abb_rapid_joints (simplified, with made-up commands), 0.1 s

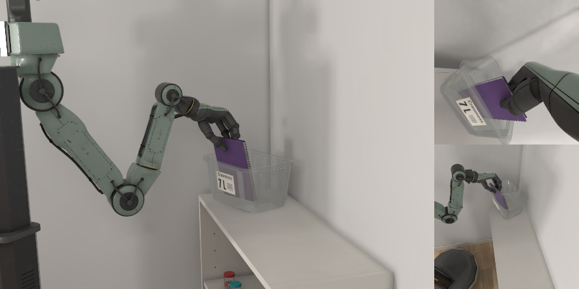R joints 37 28 133 3 -103 -33, 538 -332 205, 16 -48 -87, 96 -13 25, 6, tips 19 40 148, 24 67 150, 5 65 149, -16 63 145. Torso joints 752. Camera -999 -1254 543, 83 52 -18, 52 -85 -3
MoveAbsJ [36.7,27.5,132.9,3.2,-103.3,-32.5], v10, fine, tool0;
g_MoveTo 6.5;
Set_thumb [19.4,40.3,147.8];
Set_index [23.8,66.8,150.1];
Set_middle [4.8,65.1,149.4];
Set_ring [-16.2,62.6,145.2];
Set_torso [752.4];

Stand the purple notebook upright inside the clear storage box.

MoveAbsJ [36.5,27.1,132.7,2.9,-102.7,-32.7], v40, fine, tool0;
g_MoveTo 0.0;
Set_thumb [19.0,68.4,137.1];
Set_index [25.7,44.1,140.1];
Set_middle [5.9,56.7,144.9];
Set_ring [-15.7,57.4,142.7];
